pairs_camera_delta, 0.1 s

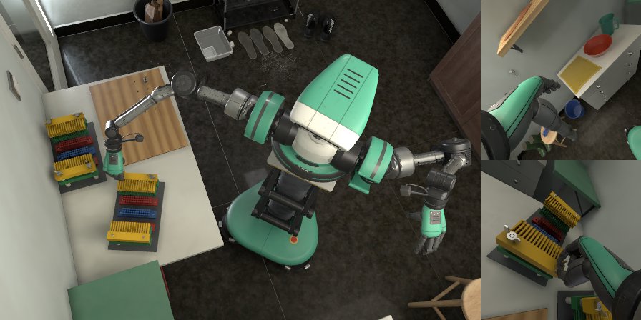R -482 59 1722, -6 40 91, -2 91 -40, 0, tips 7 36 122, 18 59 123, 6 44 67, -10 40 60, -21 40 54. L 557 234 1349, -8 42 91, -7 -91 41, 96, tips 15 12 123, 21 -106 124, 4 -106 125, -13 -107 122, -28 -104 102. Base. Camera 1766, 7 -41 -91

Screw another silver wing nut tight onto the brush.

R: position x=-3 y=-1 z=+0 rotation rx=-1.6 ry=+8.3 rz=+19.5 grip=-1 thumb thumb_x=+13 thumb_y=+10 thumb_z=-2 index index_x=-1 index_y=-8 index_z=-2 middle middle_x=+0 middle_y=+0 middle_z=-3 ring ring_x=+0 ring_y=+1 ring_z=-2 little little_x=+0 little_y=+1 little_z=-2 | L: position x=-2 y=+1 z=-1 rotation rx=+0.0 ry=+0.1 rz=+0.0 | base forward=+0 left=+0 turn_left=+0.0
